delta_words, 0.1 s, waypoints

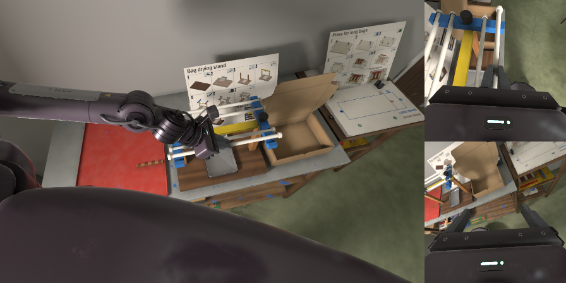R 579 401 33, -21 64 74, 96 26 5, 110. L 43 522 287, 69 71 15, 21 0 -98, 11. Base. Head 17 60. Camera 805, 0 87 50, 100 0 0

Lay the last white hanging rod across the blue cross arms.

R right 0 tipaway 0 L down 20 close 11 B500500500 E495500
